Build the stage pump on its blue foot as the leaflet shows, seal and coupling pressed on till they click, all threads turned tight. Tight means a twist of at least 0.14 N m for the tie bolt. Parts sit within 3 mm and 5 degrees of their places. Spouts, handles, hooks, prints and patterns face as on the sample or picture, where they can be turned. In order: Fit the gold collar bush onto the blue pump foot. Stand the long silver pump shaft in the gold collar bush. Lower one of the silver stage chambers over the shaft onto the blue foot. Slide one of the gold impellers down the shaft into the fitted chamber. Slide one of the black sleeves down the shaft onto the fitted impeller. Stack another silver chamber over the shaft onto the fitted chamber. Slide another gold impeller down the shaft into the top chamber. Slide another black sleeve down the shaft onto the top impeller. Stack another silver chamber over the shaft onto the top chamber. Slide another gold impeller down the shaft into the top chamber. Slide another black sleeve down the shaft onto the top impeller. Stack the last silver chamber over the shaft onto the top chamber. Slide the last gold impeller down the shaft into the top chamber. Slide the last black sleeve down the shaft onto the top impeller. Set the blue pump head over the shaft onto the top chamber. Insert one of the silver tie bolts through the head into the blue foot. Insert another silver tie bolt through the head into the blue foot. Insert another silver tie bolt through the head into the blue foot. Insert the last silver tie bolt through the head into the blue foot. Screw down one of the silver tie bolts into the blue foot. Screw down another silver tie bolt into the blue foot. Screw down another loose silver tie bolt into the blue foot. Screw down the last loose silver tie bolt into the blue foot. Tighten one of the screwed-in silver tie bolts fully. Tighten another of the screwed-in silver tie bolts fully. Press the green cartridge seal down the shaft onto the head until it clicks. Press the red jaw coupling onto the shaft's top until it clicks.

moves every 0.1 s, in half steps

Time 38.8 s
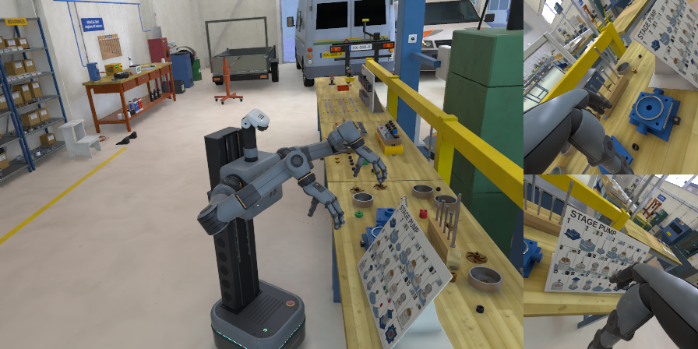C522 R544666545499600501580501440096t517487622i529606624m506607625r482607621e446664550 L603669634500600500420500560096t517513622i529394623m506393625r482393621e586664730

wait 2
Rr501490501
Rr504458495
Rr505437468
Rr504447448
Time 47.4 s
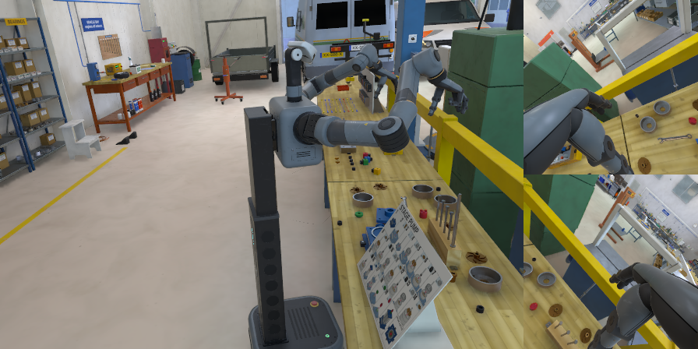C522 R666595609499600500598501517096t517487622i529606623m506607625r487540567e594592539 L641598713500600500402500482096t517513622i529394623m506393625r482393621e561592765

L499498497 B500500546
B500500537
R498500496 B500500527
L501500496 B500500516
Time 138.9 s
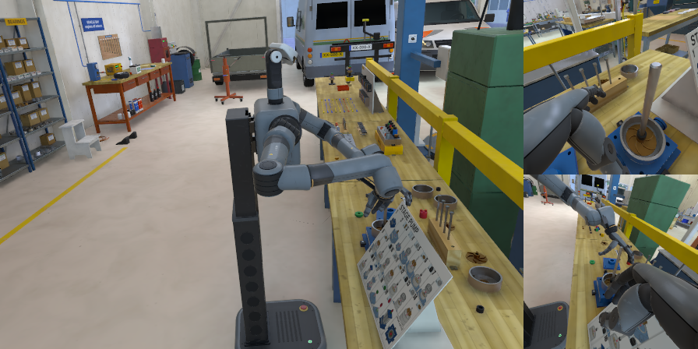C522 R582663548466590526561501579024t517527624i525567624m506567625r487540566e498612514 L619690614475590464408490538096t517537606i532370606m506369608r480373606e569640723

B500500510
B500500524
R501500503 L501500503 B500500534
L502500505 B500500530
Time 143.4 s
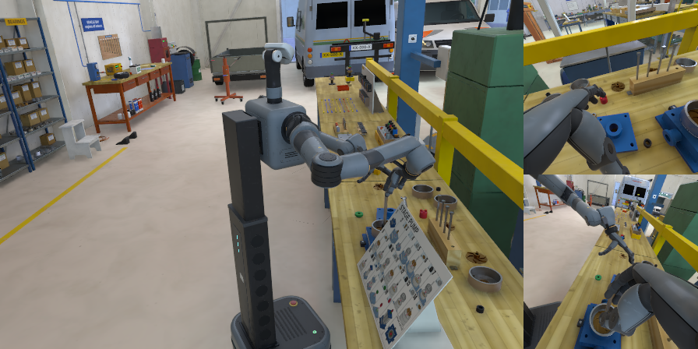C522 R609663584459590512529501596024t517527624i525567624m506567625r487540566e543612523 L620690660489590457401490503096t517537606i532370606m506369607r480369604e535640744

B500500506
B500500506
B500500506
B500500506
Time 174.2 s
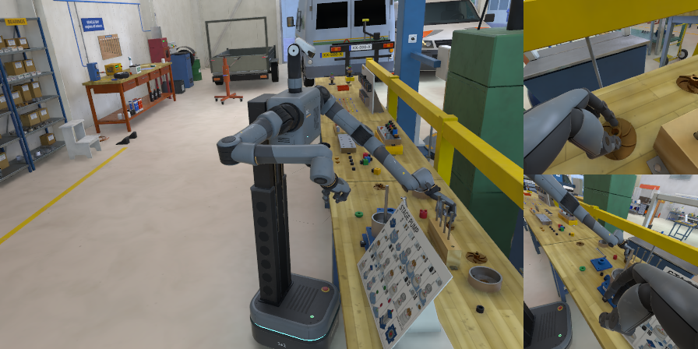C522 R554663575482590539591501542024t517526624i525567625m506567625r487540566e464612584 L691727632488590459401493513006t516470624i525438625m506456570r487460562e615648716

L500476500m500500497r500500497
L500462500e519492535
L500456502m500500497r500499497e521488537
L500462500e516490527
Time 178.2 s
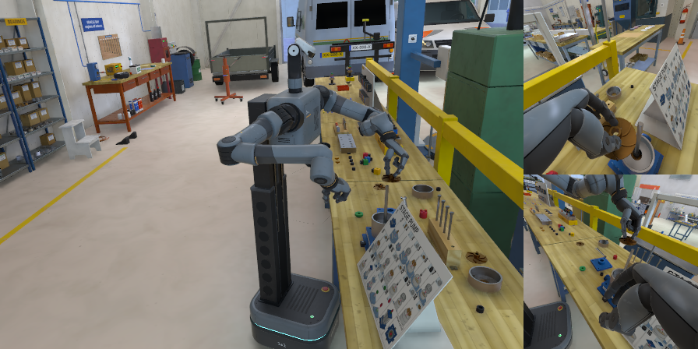C522 R554663575482590539591501542024t517526624i525567625m506567625r487540566e464612584 L621655610469590470421493561007t516470624i525438625m506455564r486458557e630629729

L496498496
L493500488
L486500477
L482500467500500502500
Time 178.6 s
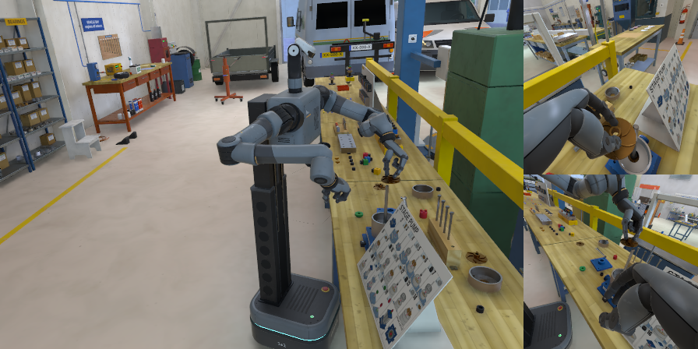C522 R554663575482590539591501542024t517526624i525567625m506567625r487540566e464612584 L619655607468590470421493561007t516470624i525438625m506455564r486458557e629629726

L477500464
L477502464500498502500
L480504469
L484506477500500502500t504491498r500499500
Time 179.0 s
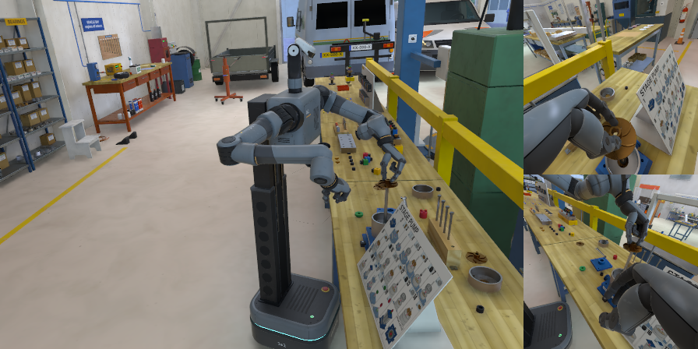C522 R554663574482590539591501542024t517526624i525567625m506567625r487540566e464612584 L615656599467590470421491560007t516470624i525438625m506455564r486458557e628630718

L493508486
L498510494
L500510500
L500506502
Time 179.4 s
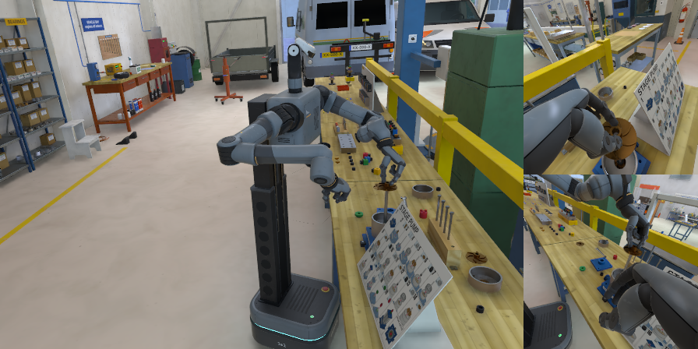C522 R554663575482590539591501542024t517526624i525567625m506567625r487540566e464612584 L614658598467589470421491560007t517470624i525438625m506455564r486457557e627630716

hold
hold
hold
L500510502
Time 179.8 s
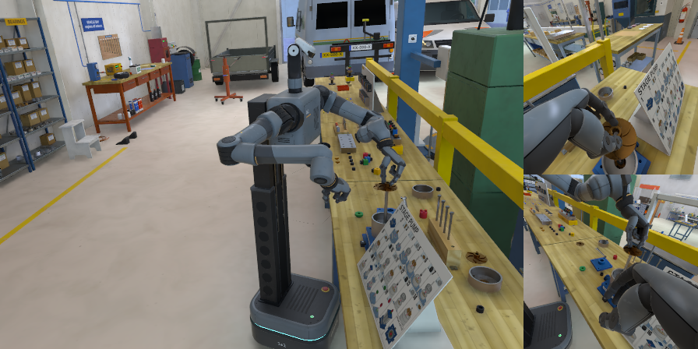C522 R554663575482590539591501542024t517526624i525567625m506567625r487540566e464612584 L614658598467589470421491560007t517470624i525438625m506455564r486457557e627631717

L500524502e498506506
L500546502t501491498e495514508
L500560504e491524511
L498572504e487530511
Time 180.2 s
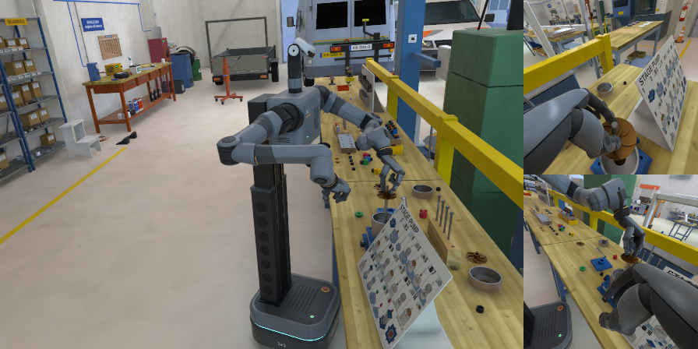C522 R554663575482590539591501542024t517526624i525567625m506567625r487540566e464612584 L614669599467589470421491560007t517470624i525438625m506455564r486457557e625634718

L500576504e485532511
L500578504e485530509
L498578504
L500576504
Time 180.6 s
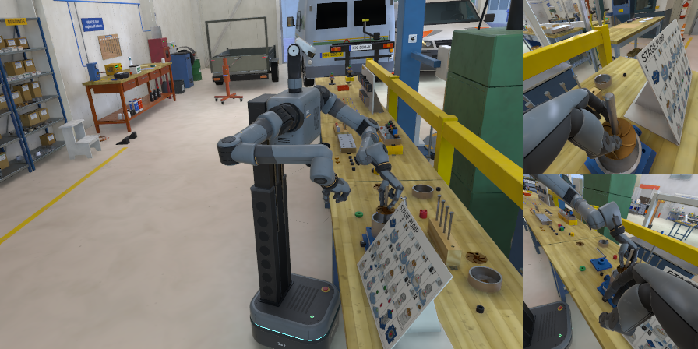C522 R554663575482590539591501542024t517526624i525567625m506567625r487540566e464612584 L614684599467589470421491560007t516470624i525438625m506455564r486457557e622640719

L500572504
L500562504
L500550504
L500534502e492510501
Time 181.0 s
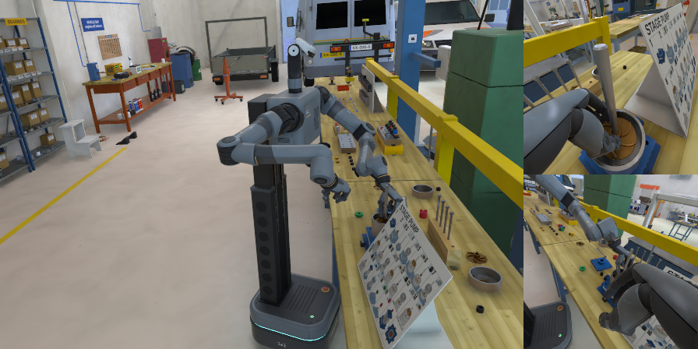C522 R554663575482590539591501542024t517526624i525567625m506567625r487540566e464612584 L614699600467589470421491560007t516470624i525438625m506455564r486457557e618646720

L500522502e496504500
L500510500e498502500
L500506500e498502500
Le498502500
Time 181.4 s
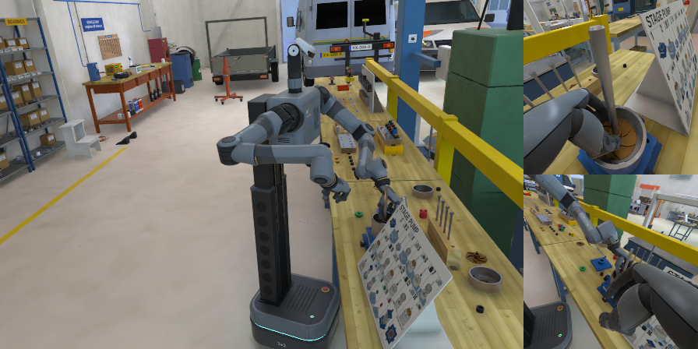C522 R554663575482590539591501542024t517526624i525567625m506567625r487540566e464612584 L614701600467589470421491560007t516470624i525438625m506455564r486457556e617647720

hold
hold
Lt501495499i499504499
Lt499500500i500501500
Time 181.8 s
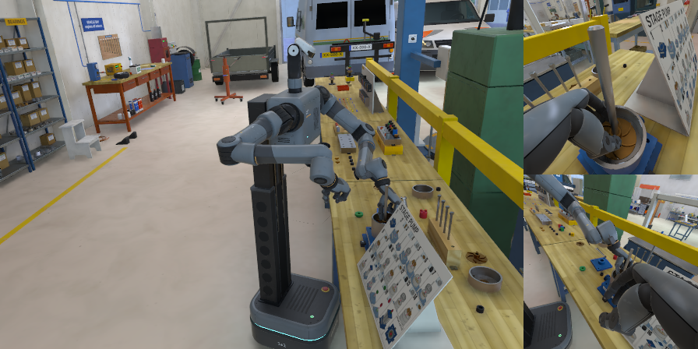C522 R554663575482590539591501542024t517526624i525567625m506567625r487540566e464612584 L614701600467589470421491560008t516470624i525437625m506455564r486457556e617647720

Lt500501500i500499500
Lt500502500i500499500
Lt500502500i500498500
Lt500503500i500497500
Lt501505500i501495500m500501504r500502503
Lt501503500i500497500m500502507r500501504
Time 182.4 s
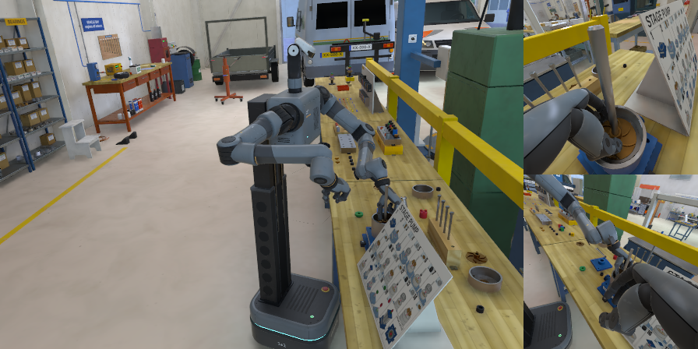C522 R554663575482590539591501542024t517526624i525567625m506567625r487540566e464612584 L614701600467590470421491560014t516475624i525432625m506456565r487458557e617647720

Lm500502507r500502509
Lm500500506r500501508
L500504500m500499505r500501507
Lr500500507
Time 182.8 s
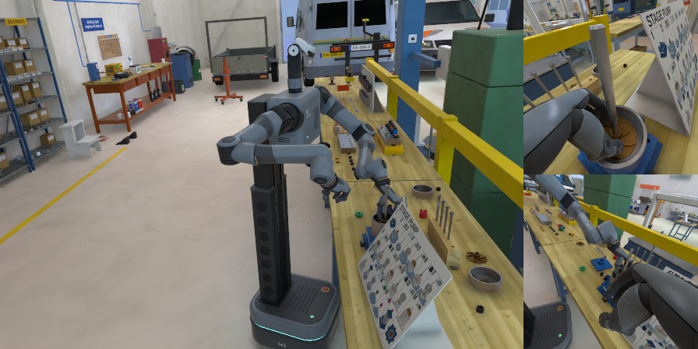C522 R554663575482590539591501542024t517526624i525567625m506567625r487540566e464612584 L614701600467590470421491560015t517476624i525432625m506456573r487460566e617647720

L498502500m500500502r500500507
L498498500
L500490500
L500474500r500500503
